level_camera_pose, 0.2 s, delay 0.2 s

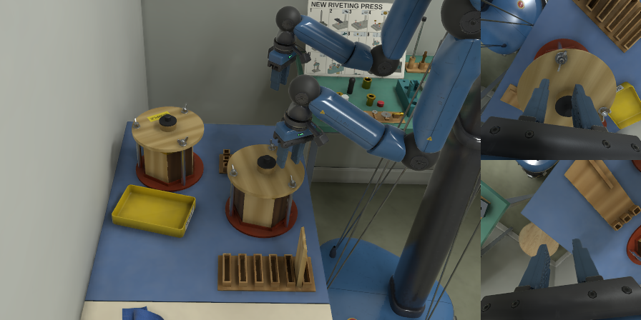R 172 916 1481, -3 100 1, -58 -1 -81, 36. L 175 912 1089, -6 100 2, -88 -5 -48, 36. Base. Camera 1149, 3 64 76, 100 -5 0
R543729620497600501442499419036 L544728522494600502412495452036 B500500500

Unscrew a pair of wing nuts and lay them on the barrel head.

R540729595498600499424498435036 L548734517500600499404500471036
